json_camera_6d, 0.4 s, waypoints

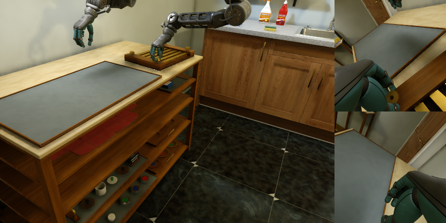R -408 -340 1189, -5 87 50, -62 37 -70, 26, tips 15 27 124, 24 67 125, 6 67 125, -10 40 66. L -57 -299 1333, -9 84 53, 67 -35 66, 22, tips 16 -27 124, 24 -64 125, 6 -63 124, -11 -44 55. Base. Camera 1295, 5 -87 -50
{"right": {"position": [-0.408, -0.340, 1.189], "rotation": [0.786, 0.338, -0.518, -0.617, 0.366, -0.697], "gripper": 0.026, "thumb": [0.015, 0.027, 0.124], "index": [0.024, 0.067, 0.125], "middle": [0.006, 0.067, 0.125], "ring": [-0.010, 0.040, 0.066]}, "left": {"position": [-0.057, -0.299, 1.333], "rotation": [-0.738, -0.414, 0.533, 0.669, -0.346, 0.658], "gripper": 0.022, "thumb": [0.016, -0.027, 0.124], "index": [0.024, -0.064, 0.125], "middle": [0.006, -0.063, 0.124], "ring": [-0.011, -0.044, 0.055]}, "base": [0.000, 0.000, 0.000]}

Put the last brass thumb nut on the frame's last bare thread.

{"right": {"position": [-0.408, -0.340, 1.189], "rotation": [0.786, 0.338, -0.518, -0.617, 0.366, -0.697], "gripper": 0.026, "thumb": [0.015, 0.027, 0.124], "index": [0.024, 0.067, 0.126], "middle": [0.006, 0.067, 0.126], "ring": [-0.010, 0.040, 0.066]}, "left": {"position": [-0.058, -0.297, 1.334], "rotation": [-0.738, -0.413, 0.534, 0.669, -0.346, 0.658], "gripper": 0.043, "thumb": [0.016, -0.017, 0.125], "index": [0.024, -0.076, 0.125], "middle": [0.006, -0.075, 0.125], "ring": [-0.010, -0.042, 0.059]}, "base": [0.000, 0.000, 0.000]}
